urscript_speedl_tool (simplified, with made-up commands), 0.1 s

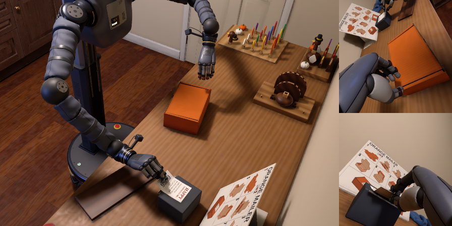R 32 1021 747, 68 50 -53, 40 -86 -31, 0, tips 15 40 124, 23 51 126, 6 53 125, -10 40 60, -21 40 54. L 206 967 1304, 5 100 -4, 19 3 98, 19, tips 15 -30 124, 21 -64 125, 4 -64 125, -12 -64 121, -27 -67 110. Base. Camera 1118, 4 68 73, 100 -6 0

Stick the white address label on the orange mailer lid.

right: speedl(in_tool([0.006, 0.074, -0.077, 0.00, 0.00, 0.00]), a=5)
right: rq_move(254)
right: set_thumb([0.000, 0.000, 0.000])
right: set_index([0.000, 0.000, 0.000])
right: set_middle([0.000, 0.000, 0.000])
right: set_ring([0.009, 0.010, -0.014])
right: set_little([-0.003, 0.016, -0.013])
left: speedl(in_tool([0.000, 0.000, 0.000, 0.00, 0.00, 0.00]), a=5)
left: rq_move(204)
left: set_thumb([0.000, 0.000, 0.000])
left: set_index([0.000, 0.000, 0.000])
left: set_middle([0.000, 0.000, 0.000])
left: set_ring([0.000, 0.000, 0.000])
left: set_little([0.000, 0.000, 0.000])
set_base([0.000, 0.000, 0.00])
